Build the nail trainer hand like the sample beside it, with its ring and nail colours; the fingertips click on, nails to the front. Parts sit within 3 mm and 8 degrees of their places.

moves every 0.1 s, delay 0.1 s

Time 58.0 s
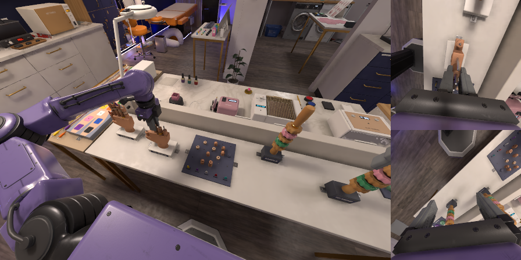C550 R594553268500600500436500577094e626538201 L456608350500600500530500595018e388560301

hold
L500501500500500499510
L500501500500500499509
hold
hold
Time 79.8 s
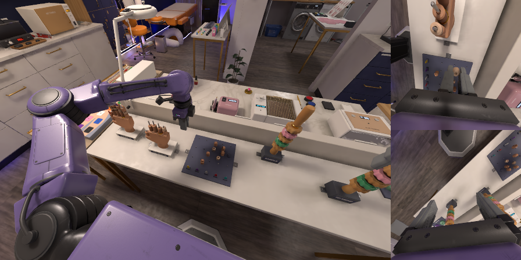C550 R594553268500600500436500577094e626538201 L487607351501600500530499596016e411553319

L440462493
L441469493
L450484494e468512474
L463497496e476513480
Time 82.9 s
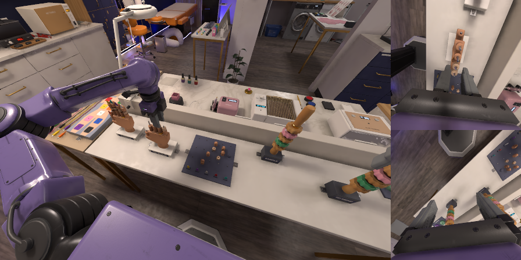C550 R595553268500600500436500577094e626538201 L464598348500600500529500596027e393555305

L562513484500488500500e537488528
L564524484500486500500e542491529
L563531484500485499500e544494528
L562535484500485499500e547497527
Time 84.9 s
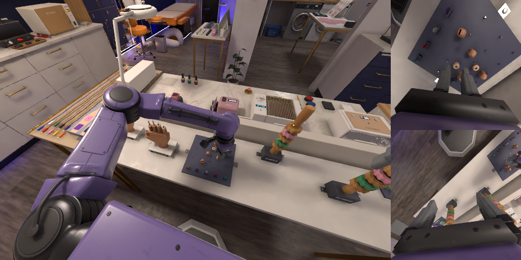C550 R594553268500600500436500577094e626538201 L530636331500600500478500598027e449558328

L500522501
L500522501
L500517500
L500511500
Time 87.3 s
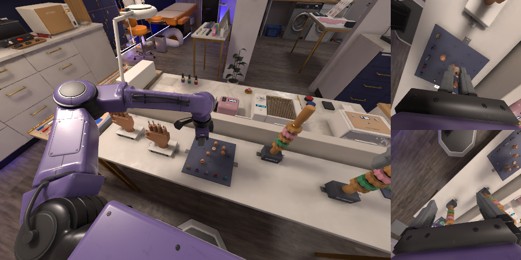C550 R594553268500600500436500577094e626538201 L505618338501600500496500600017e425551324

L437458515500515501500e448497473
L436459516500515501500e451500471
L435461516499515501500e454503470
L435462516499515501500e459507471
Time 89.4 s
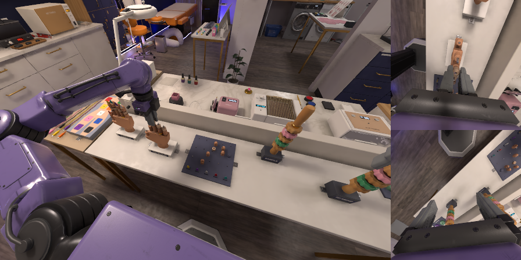C550 R594553268500600500436500577094e626538201 L456601350500600500530500595017e389558301

hold
hold
L500500500500500500510
hold
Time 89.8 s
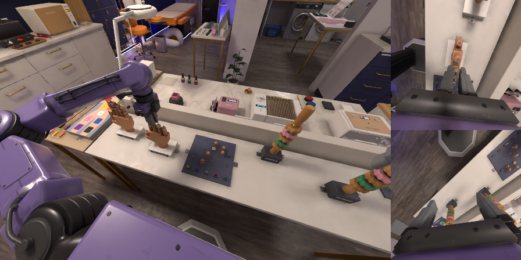C550 R594553268500600500436500577094e626538201 L456602350500600500530500595017e389558301

hold
hold
L500498500
L501488500
L505477500
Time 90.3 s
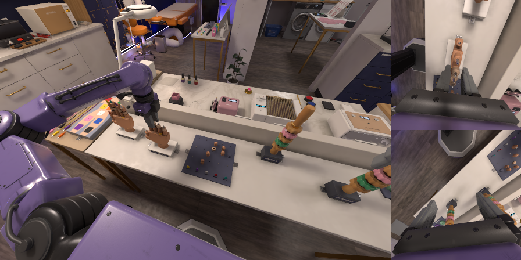C550 R594553268500600500436500577094e626538201 L456602350500600500530500595027e389558301

L518473498500497500500
L534478497500493500500
L548492496500486500500e527483524
L555506495500481500500
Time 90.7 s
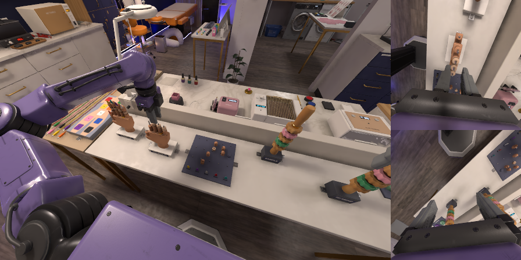C550 R595553268500600500436500577094e626538201 L462595350500600500526500597027e392554304

L557517495500477500500
L556524495500476500500
L554528495500475499500
L553531495500475499500e538496523
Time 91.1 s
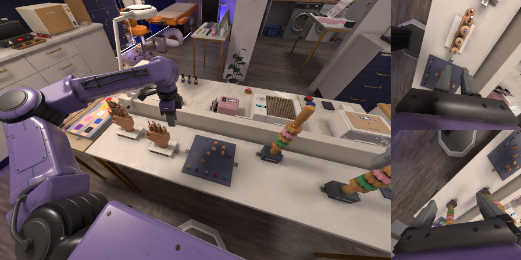C550 R594553268500600500436500577094e626538201 L480599348499600500502500600027e402550312

L552533495500474499500e540498522
L551534496500474499500e542501521
L551535496501474499500e545502520
L550536496501475499500
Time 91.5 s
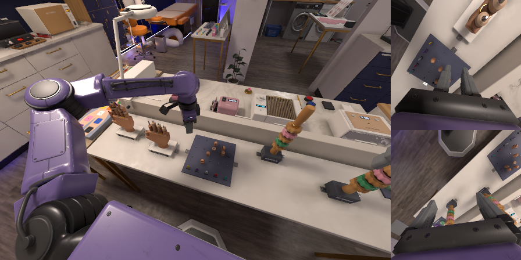C550 R594553268500600500436500577094e626538201 L496609347500600499475500597027e415548319

L549538495500475499500
L548539496500475499500
L548541496500475500500e549511512
L546542496501476500500
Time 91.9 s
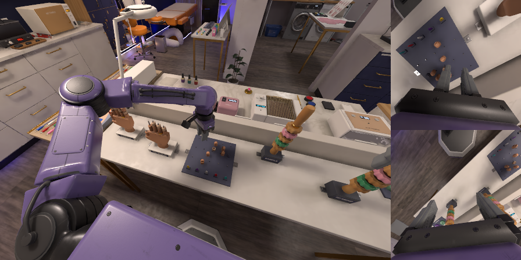C550 R594553268500600500436500577094e626538201 L511621345500600499449500586027e430549325

L541542496501482499500
L532538497501488499500
L520526498
L510514500500497499500
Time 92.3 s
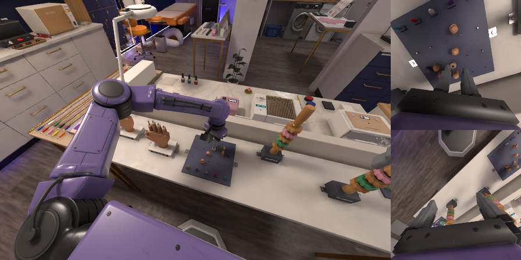C550 R594553268500600500436500577094e625538201 L524634344500600500434500575027e444553327

hold
hold
hold
hold
L500509500
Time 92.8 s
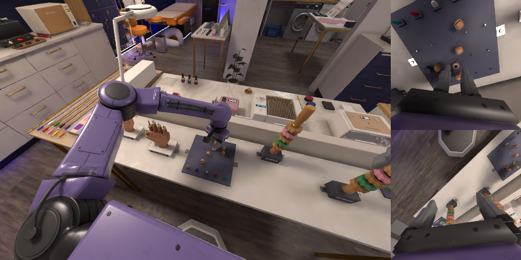C550 R594553268500600500436500577094e626538201 L526636344500600500432500574027e447554327

L500516500e502511502
L500522500e502513502
L500522500e503513502
L500517500e502509501
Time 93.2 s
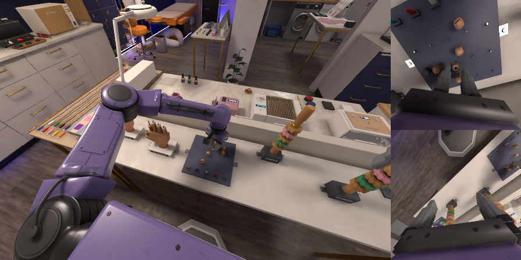C550 R594553268500600500436500577094e626538201 L526640344500600500432500574027e448557328

L500512500e503507501
L500506500e500503500
Le499501500
hold
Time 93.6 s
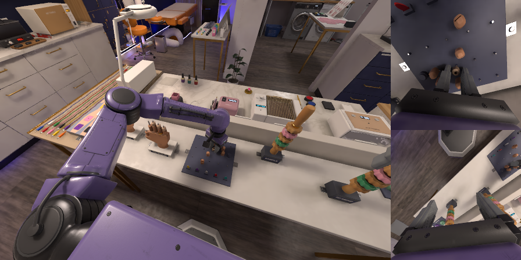C550 R594553268500600500436500577094e626538201 L526644344500600500432500574027e449559328

L500500500500500500485
hold
hold
hold
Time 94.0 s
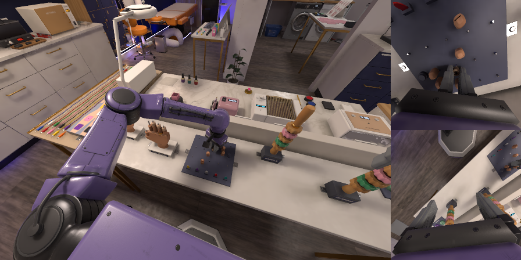C550 R594553268500600500436500577094e626538201 L526644344500600500432500574017e449559328

hold
L500500500500500500494
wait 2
L497488500
L492475501500501500500
L479460502500504500500e474480497
L466453503500509500500e461479495
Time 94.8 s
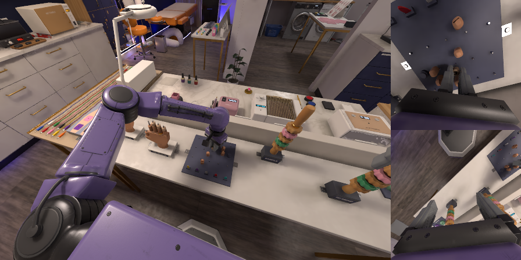C550 R594553268500600500436500577094e625538201 L524640344500600500433500574017e447558328

L456450504500515500500e451480492
L450452505500520500500e447483489
L448454505500524501500e447486486
L447456505500525501500e448491484
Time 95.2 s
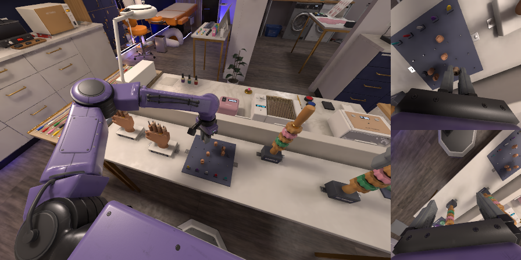C550 R594553268500600500436500577094e626538201 L511625346501600500445500584017e434551326

L446457505500526501500e449493481
L445458505500526501500e450497479
L444459505500526501500e453498477
L443460505500527501500e455502476
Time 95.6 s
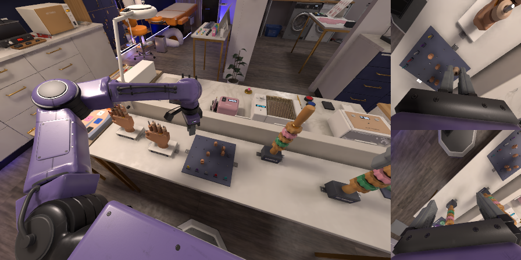C550 R594553268500600500436500577094e626538201 L495612347501600501470500595017e417549320

L442462505499527501500
L441464505499526501500
L440466505499526501500
L439469506500526501500
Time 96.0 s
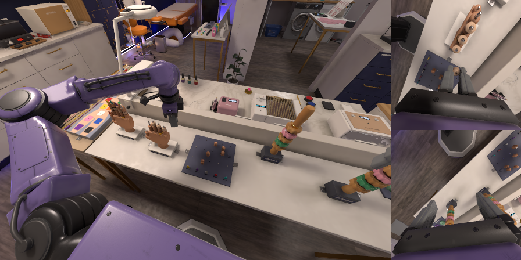C550 R594553268500600500436500577094e626538201 L477600349501600500498500600017e403550313

L437475506500525501500
L438484506500522501500
L449499505500516501500
L463512504500510501500
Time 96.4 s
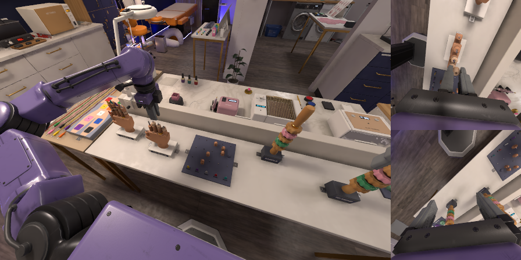C550 R594553268500600500436500577094e626538201 L458592351501600500524500597017e392553304

L479515502
L490511501
L497505500500501500500
hold
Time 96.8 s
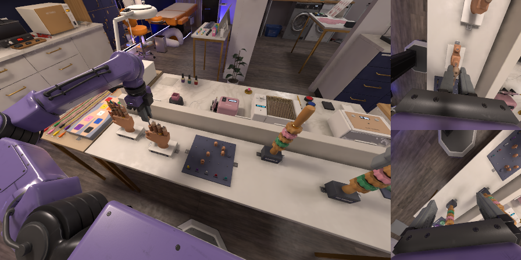C550 R594553268500600500436500577094e626538201 L450596352500600500530500595017e387557299

hold
hold
L500504500
L501509500
L501516500
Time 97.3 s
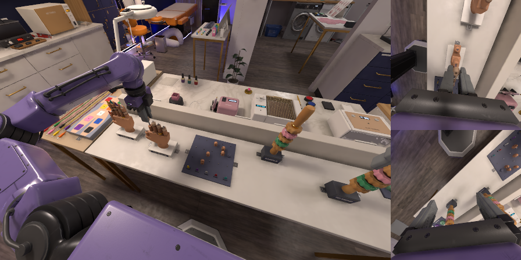C550 R594553268500600500436500577094e626538201 L450597352500600500530500595017e387558299

L500520500
L500519500
L500516500
L500510500
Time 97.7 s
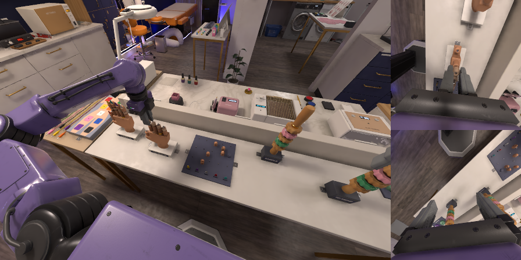C550 R594553268500600500436500577094e626538201 L450602352500600500530500595017e387559298

hold
hold
hold
L500501500500500500511
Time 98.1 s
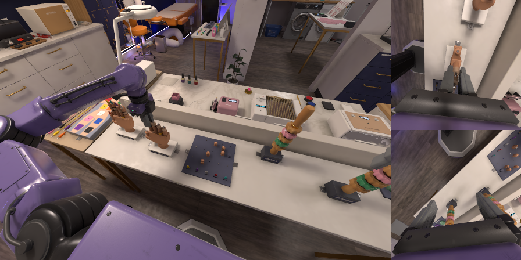C550 R594553268500600500436500577094e626538201 L451604352500600500530500595017e386560298

hold
hold
hold
L500492499
L501480499
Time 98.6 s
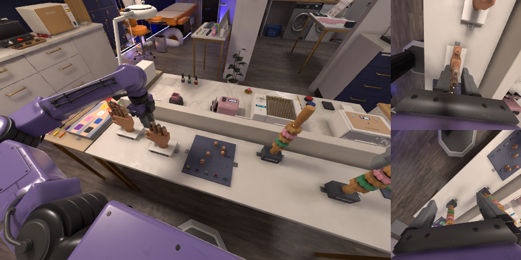C550 R594553268500600500436500577094e626538201 L451605352500600500530500595028e386560298

L509471496500499500500e506492506
L523468490500498500500e511487511
L539476483500497500500e517485517
L552490477500495500500
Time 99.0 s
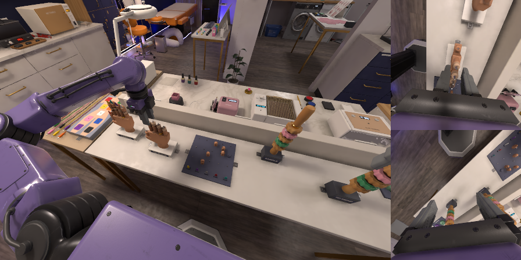C550 R594553268500600500436500577094e626538201 L453597351500600500529500596028e388557300

L559505474499493500500
L561517473499492500500
L560526473499492500500
L559531474500492499500e534493527
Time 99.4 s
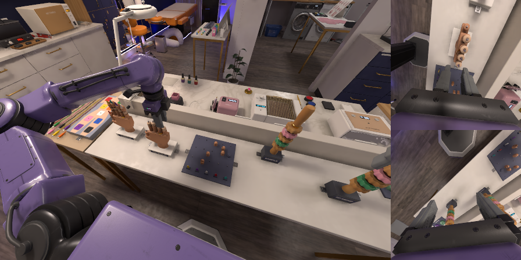C550 R594553268500600500436500577094e626538201 L470596343500600500523500597028e395552307

L558536475500492499500e538497528
L556539475500491499500e539499527
L554543476500491499500e542501526
L551546477500491499500e544506525
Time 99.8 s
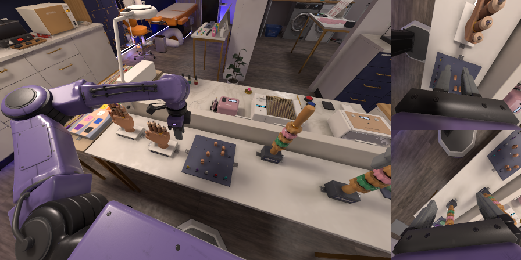C550 R594553268500600500436500577094e626538201 L488607335499600500514500599028e407550315

L547550479500492499500e544510523
L543554481500492499500e543515521
L535554485500494499500e537519517
L525551489e529522513
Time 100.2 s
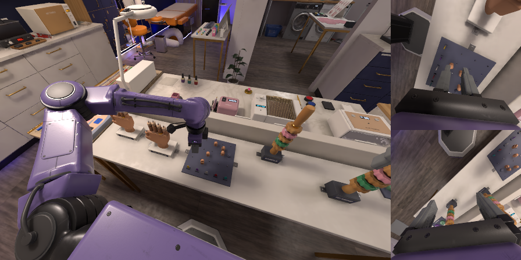C550 R594553268500600500436500577094e626538201 L503621328499600500505500600028e421551323

L515540493500498499500e518520509
hold
L502511499
hold
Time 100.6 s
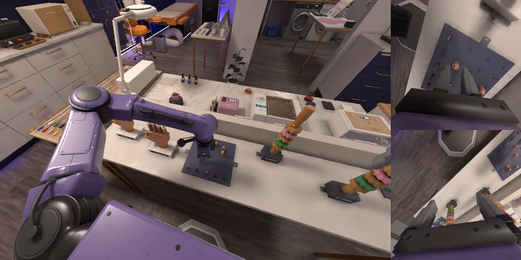C550 R594553268500600500436500577094e626538201 L510635325500600500501500600028e429558326

hold
hold
L501509500500499500500
L501517500500498500500
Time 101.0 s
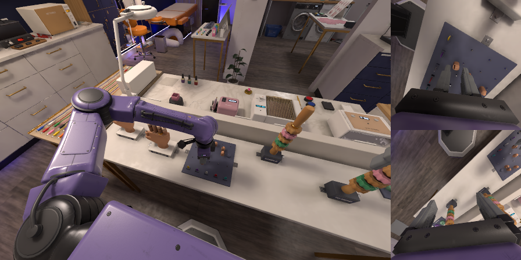C550 R594553268500600500436500577094e626539201 L510636325500600500501500600028e429559326

L501522500
L500522501
L500517501501499500500
L500512500
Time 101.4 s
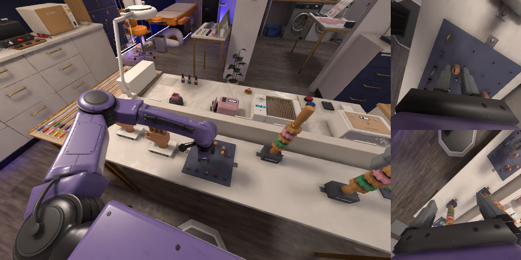C550 R594553268500600500436500577094e626539201 L510643326500600500500500600028e430561327

L500506500
L500503500
hold
L500501500500500500473
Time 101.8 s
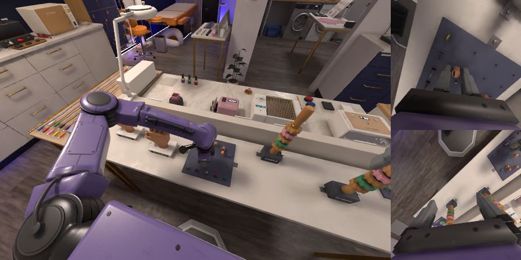C550 R594553268500600500436500577094e626539201 L510645326500600500499500600028e431562327

hold
hold
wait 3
L499487500e496496498
L497473501e493490497
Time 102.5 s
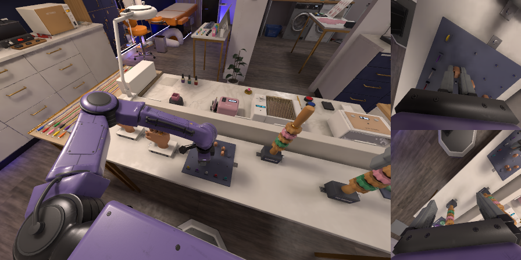C550 R594553268500600500436500577094e626539201 L510645326500600500499500600017e431562327

L491455504500501500500e482479493
L483444507e476475490
L475440510499503500500e468474486
L469439512499504500500e465478483
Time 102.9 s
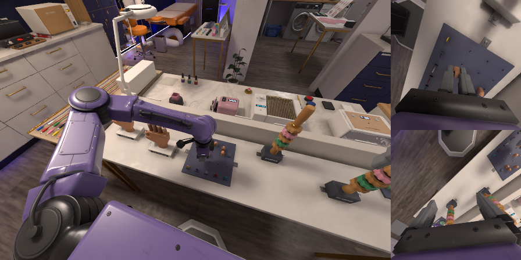C550 R594553268500600500436500577094e626538201 L508634327500600501500499600017e427557325

L464441515499506500500
L460443516500506501500
L457445517500507501500
L455448518500506501500
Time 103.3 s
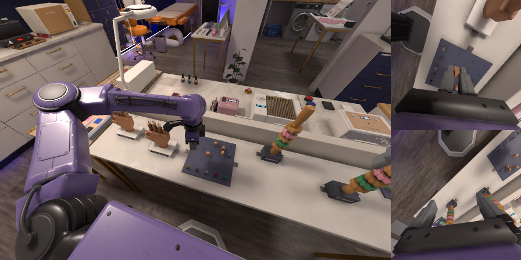C550 R594553268500600500436500577094e626538201 L498615331501600500505500600017e414550320

L453450520500506501500e465496476
L451453521500506501500
L448456522500507501500
L446460523500507500500
